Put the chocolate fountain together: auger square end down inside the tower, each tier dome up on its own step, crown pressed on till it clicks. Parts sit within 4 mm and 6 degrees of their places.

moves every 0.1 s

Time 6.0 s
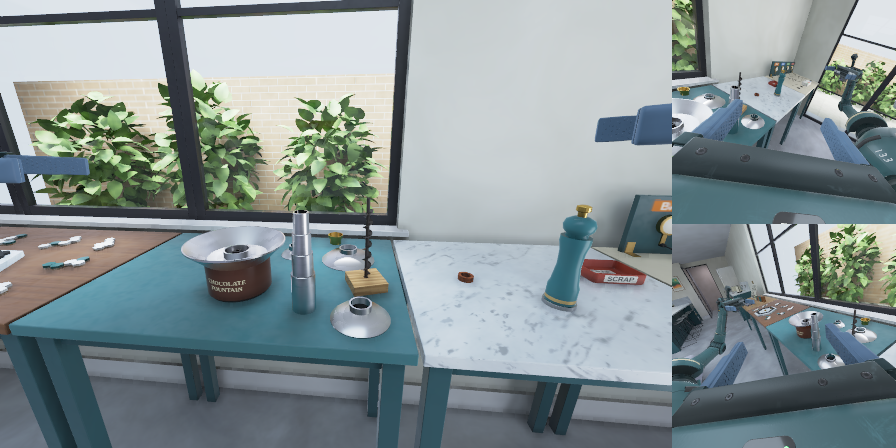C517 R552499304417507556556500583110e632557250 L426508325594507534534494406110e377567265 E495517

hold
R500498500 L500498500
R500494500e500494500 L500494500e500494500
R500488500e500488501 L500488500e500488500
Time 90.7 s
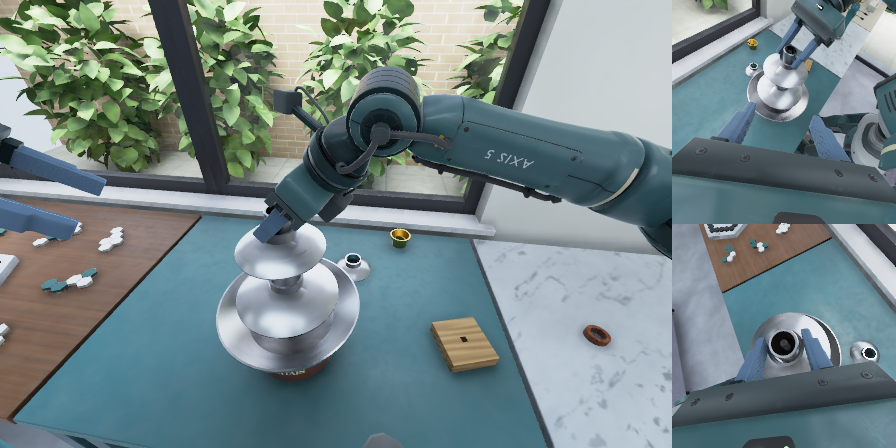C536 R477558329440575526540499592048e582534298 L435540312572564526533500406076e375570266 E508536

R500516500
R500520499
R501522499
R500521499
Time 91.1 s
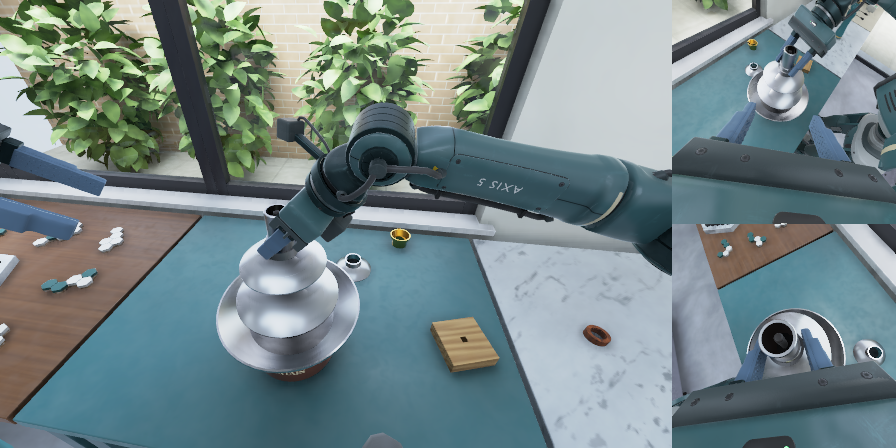C536 R477566329440575527540499592048e583538298 L435540312572564526533500406076e375570266 E508536

R500516499
R500509499
R501504499
hold
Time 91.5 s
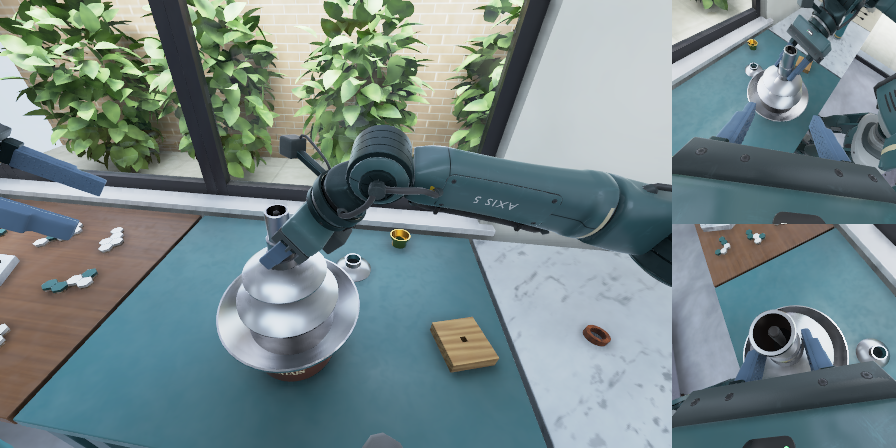C536 R477569329439575527540499592048e583540298 L435540312572564526533500406076e375570266 E508536

hold
R500503500500500500522
R500501500
hold
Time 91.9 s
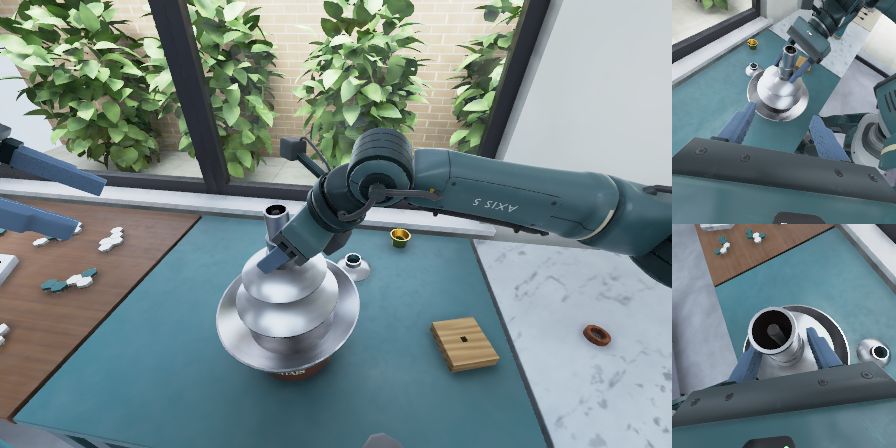C536 R477570329439575527540499592066e584540298 L435540312572564526533500406076e375570266 E508536

R501496500e502493499
R506491498e504492498
R512484495e512491495
R520478494
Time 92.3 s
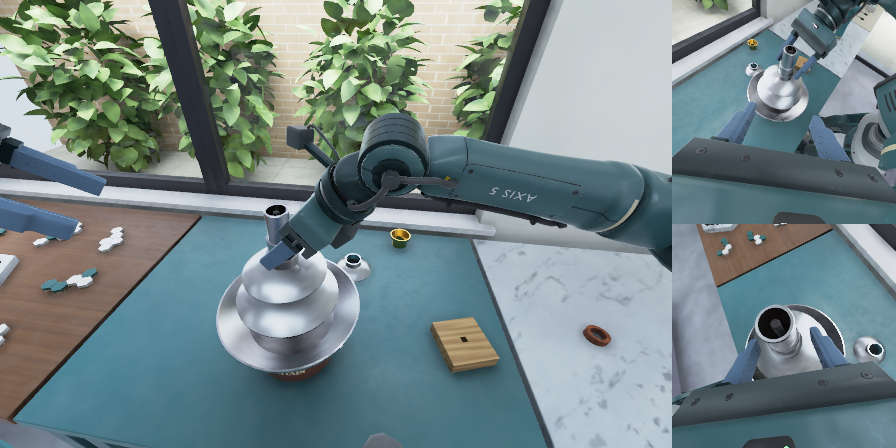C536 R481565327439575527540499592070e586538297 L435540312572564526533500406076e375570266 E508536

R526476497500501500500
R529483507500503500500
R531493519500505500500
R532503530500507500500
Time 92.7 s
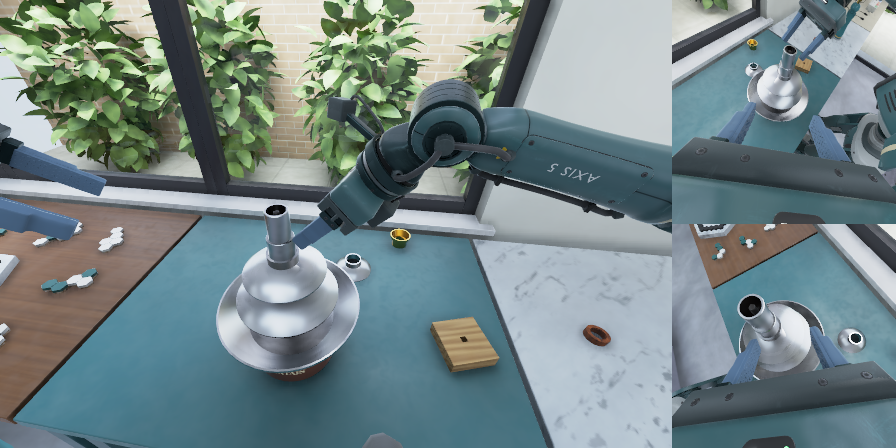C536 R493559332441575530545499589070e595535292 L435540312572564526533500406076e375570266 E508536

R534509537500508500500
R534513540500509500500
R533516541500509500500
R528523540500509500500
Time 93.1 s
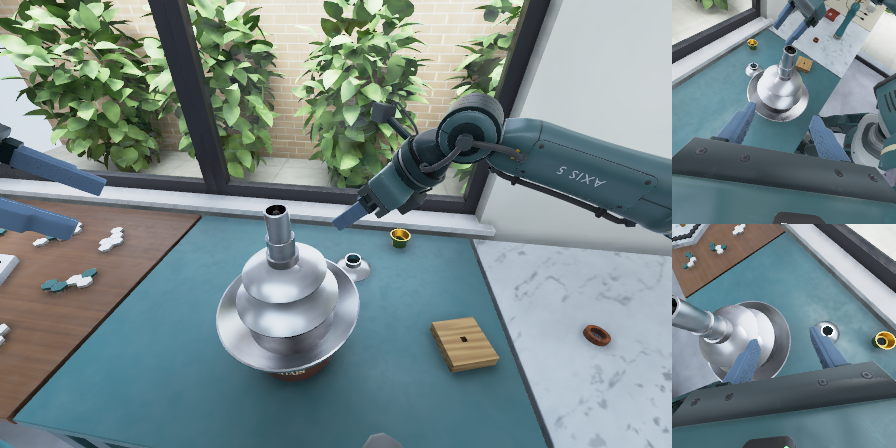C536 R506564347444575536554499584070e600540289 L435540312572564526533500406076e375570266 E508536

R524530538500510500500
R518536534499509499500
R514541531498509497500
R509545528497508496500
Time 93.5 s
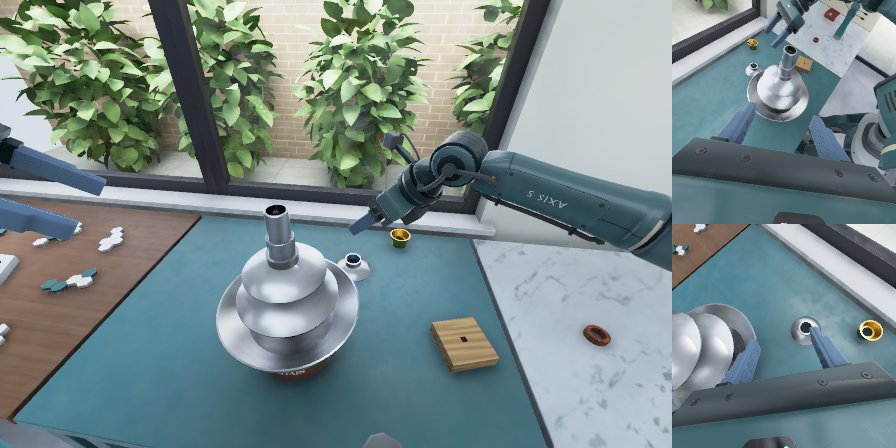C536 R514581363452577542566500575070e598546290 L435540312572564526533500406076e375570266 E508536

R506547526497507496500
R503548523497507496500e481513509
R501548521497507496500
R499544517497506497500
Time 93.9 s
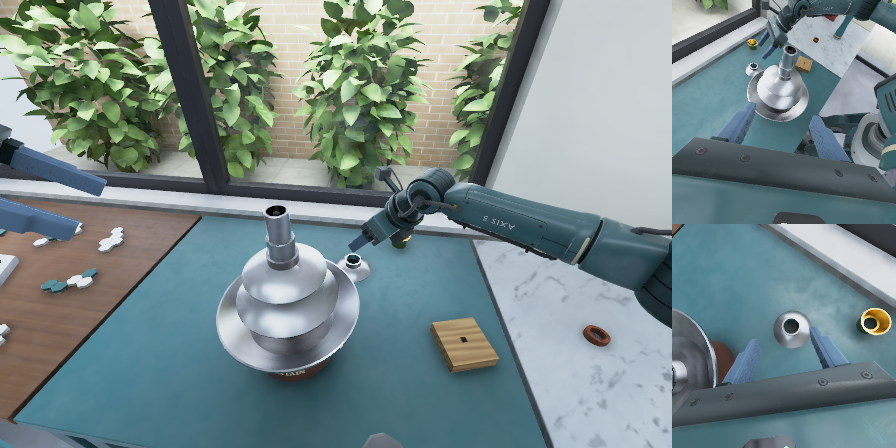C536 R515602372460582542573500569070e590553294 L435540312572564526533500406076e375570266 E508536

R498540514498505497500
R498529510499504498500
R498519507499503499500
R500509504
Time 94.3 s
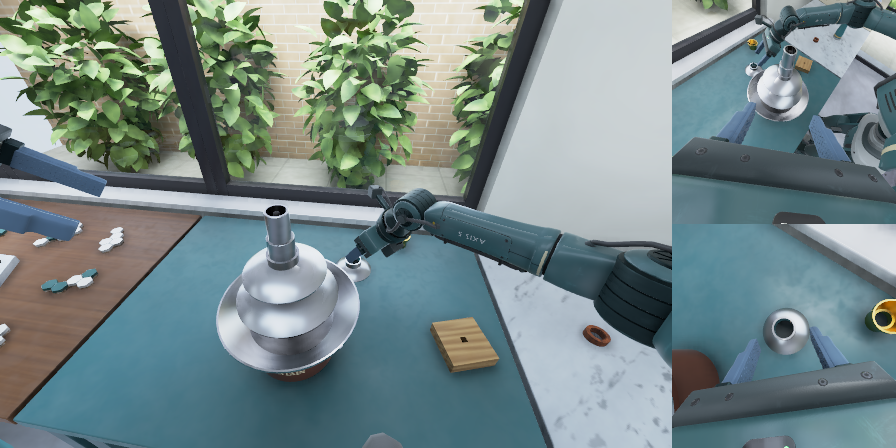C536 R514613376464583542576500565070e583558296 L435540312572564526533500406076e375570266 E508536

R500503501
hold
hold
hold
R495505504
